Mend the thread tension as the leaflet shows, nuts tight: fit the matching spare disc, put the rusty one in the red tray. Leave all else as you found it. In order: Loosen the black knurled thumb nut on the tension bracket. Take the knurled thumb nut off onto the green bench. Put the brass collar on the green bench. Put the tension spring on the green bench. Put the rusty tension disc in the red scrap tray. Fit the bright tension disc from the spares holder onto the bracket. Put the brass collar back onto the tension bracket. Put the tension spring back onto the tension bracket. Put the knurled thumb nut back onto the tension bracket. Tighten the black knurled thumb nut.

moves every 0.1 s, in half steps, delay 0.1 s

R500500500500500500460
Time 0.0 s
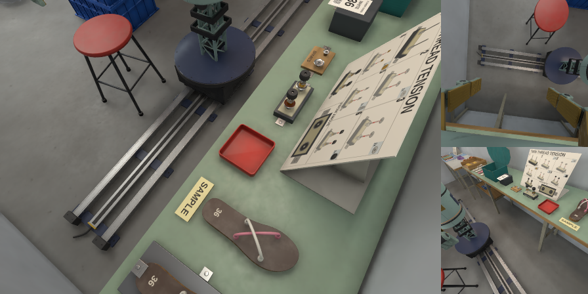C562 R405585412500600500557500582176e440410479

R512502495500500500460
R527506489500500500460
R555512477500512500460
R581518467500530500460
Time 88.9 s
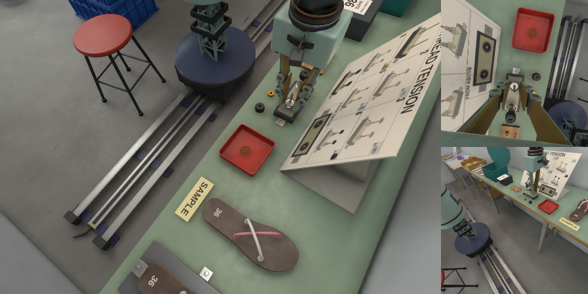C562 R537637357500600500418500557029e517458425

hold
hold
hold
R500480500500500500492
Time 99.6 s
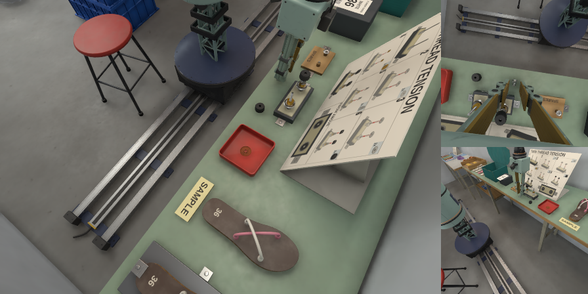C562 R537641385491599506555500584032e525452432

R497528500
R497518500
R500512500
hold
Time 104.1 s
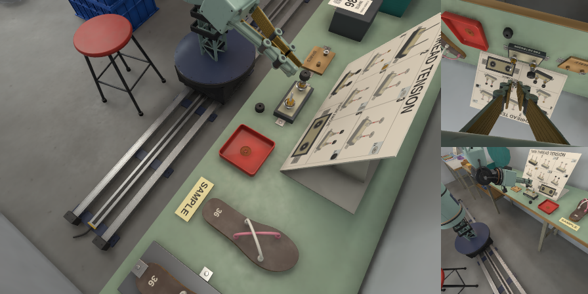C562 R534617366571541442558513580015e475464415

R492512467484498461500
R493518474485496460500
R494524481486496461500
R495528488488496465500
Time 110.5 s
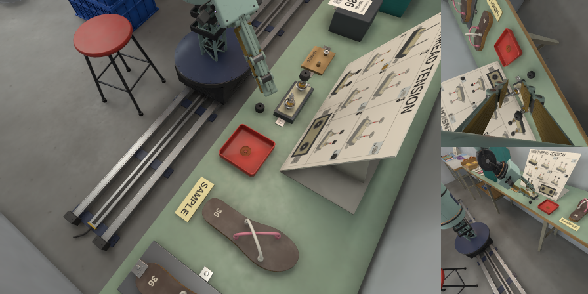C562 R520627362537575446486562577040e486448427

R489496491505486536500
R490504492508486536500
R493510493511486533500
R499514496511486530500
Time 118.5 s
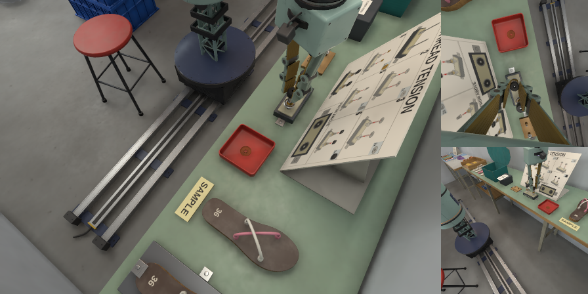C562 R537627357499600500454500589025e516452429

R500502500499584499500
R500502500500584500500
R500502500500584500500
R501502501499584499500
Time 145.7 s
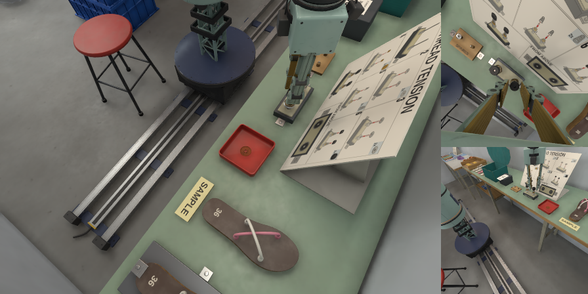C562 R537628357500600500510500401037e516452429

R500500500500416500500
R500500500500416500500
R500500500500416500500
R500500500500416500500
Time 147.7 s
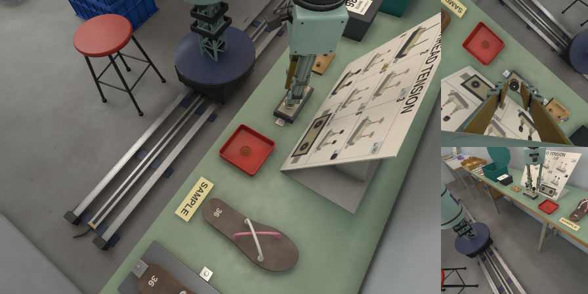C562 R537628357500600500497500600037e516452429

R500500500500416500500
R500500500500416500500
R500500500500416500500
R500500500500416500500
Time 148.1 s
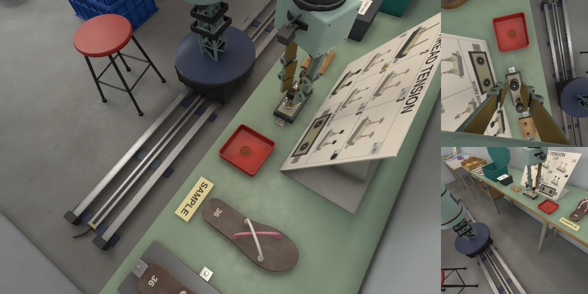C562 R537628357500600500433500574037e516452429

R500500500500416500500
R500500500500416500500
R500500500500422500478
R500500500500450500500
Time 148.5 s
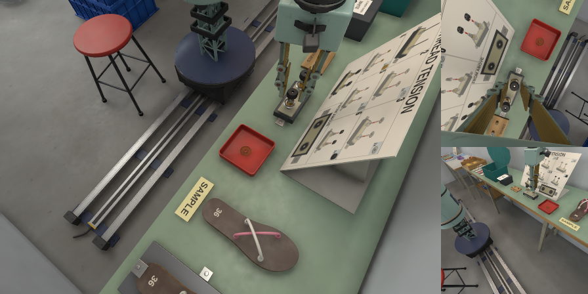C562 R537628357500600500404500528037e516452429

R500500500500482500500
hold
hold
hold
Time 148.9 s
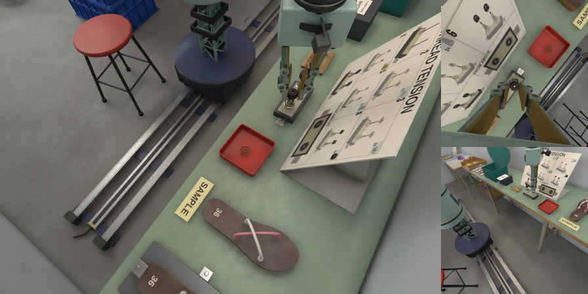C562 R537628357500600500401500514026e516452429

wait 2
R500500500500534500500
R500500500500568500500
R500500500500582500500
R500500500500582500500
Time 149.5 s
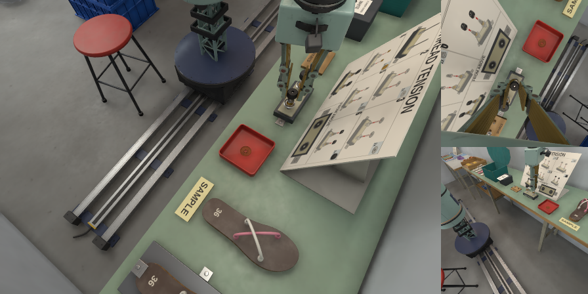C562 R537628357500600500410500545026e516452429

R500500500500582500500
R500500500500584500500
R500500500500584500500
R499500501500582500500
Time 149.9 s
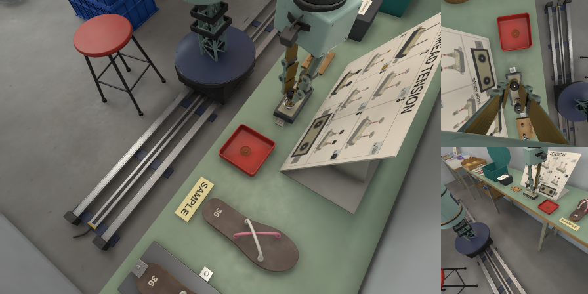C562 R537628357500600500446500584026e516452429

R499500501500582500500
R499500501500582500500
R499500501500582500500
R499500501500582500500
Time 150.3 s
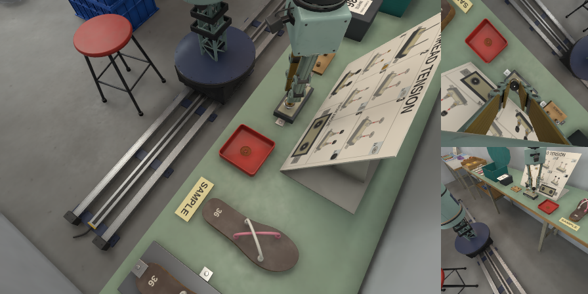C562 R537628357500600500512500599026e516452429

R499500501500582500500
R499500501499584501500
R499500501499584501500
R499500501500582500500
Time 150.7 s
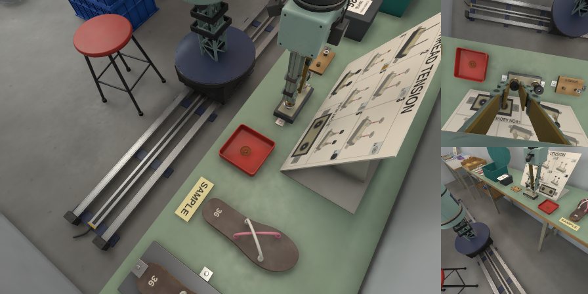C562 R537628357500600500561500579026e516452429

R499500501500582500500
R499500501500582500500
R499500501500582500500
R500500503500582500500
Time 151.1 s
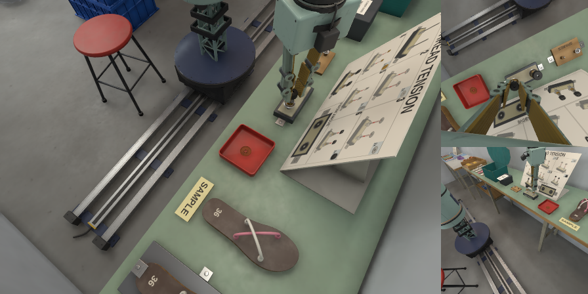C562 R537628357500600500596500529026e516452429

R500500503500582500500
R499500501500582500500
R499500501500582500500
R499500501500582500500
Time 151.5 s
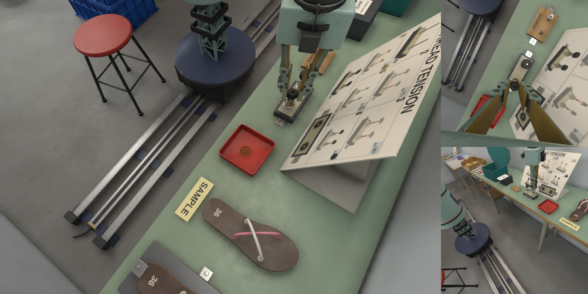C562 R537628357500600500592500462026e516452429

R500500503501582499500
R501500501500582500500
R501500501500584500500
R501500501500584500500
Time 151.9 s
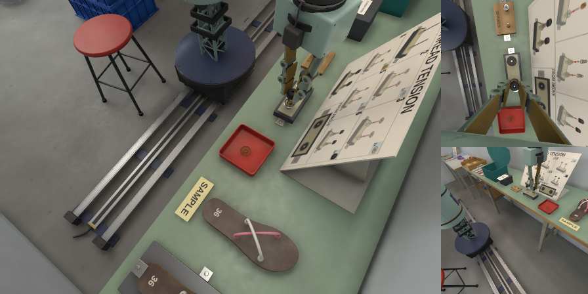C562 R537628357500600500560500420026e516452429

R500500500500582497500
R500500500499582499500
R500500500499582499500
R501500501500578500500
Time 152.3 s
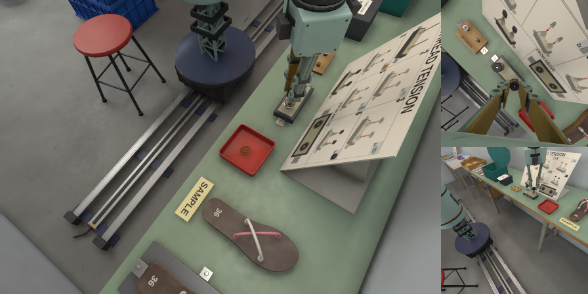C562 R537628357500600500502500400026e516452429

R500500500500572500500
R501500501500564500500
R500500500500556500500
R500500500500548500500
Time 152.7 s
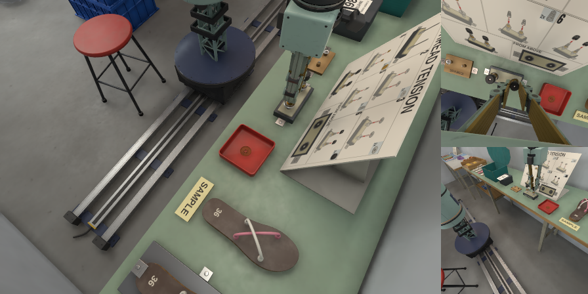C562 R537628357500600500447500415026e516452429

R500500500500532500500
hold
hold
hold
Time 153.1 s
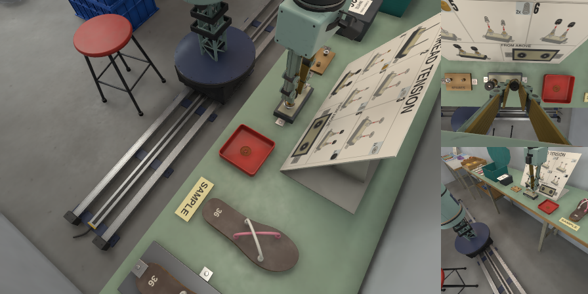C562 R537628357500600500433500426026e516452429

R500500500500502500519
hold
hold
hold
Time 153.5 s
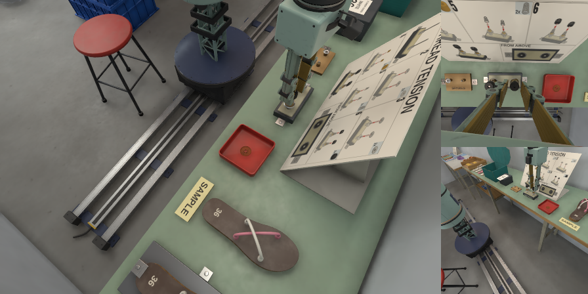C562 R537628357500600500432500426045e516452429

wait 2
R500490500
R500474500
R500448503
R498426504
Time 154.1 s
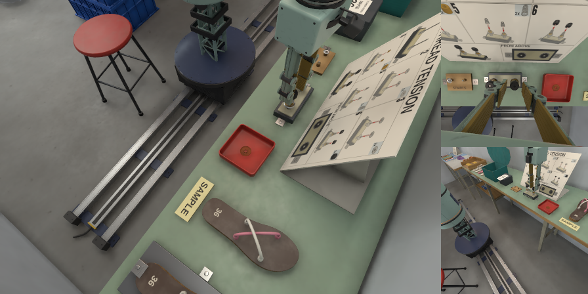C562 R537626357500600500432500426045e515451430

R496412514
R490410528
R487420542
R485436546
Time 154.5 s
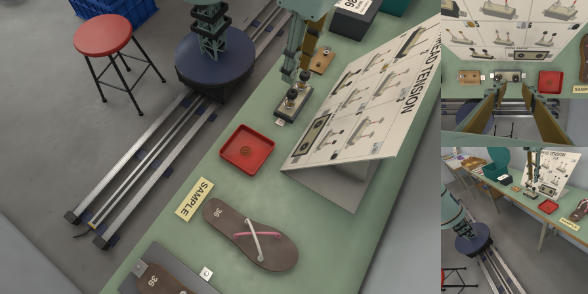C562 R536606361500600499432499426045e512435443

R488456540
R490472528
R495484515
hold
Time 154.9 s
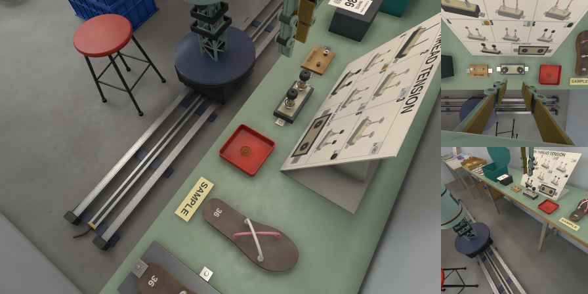C562 R533598368500600498432499426045e510429449

hold
hold
hold
hold
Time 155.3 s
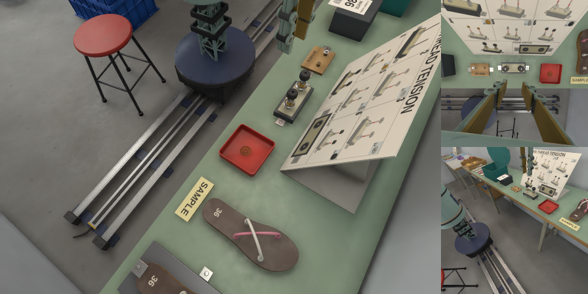C562 R533597369500600500432500426045e510429449

hold
hold
hold
hold
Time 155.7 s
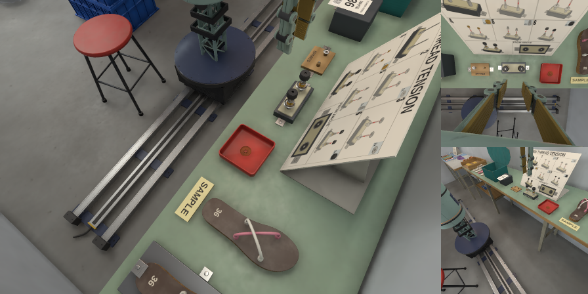C562 R533597369500600500432500426045e510429449

hold
hold
hold
hold
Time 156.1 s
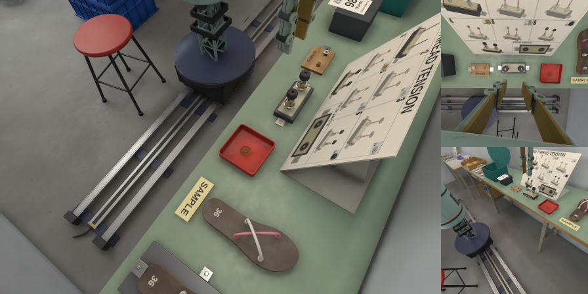C562 R533597369500600500432500426045e510429449

done
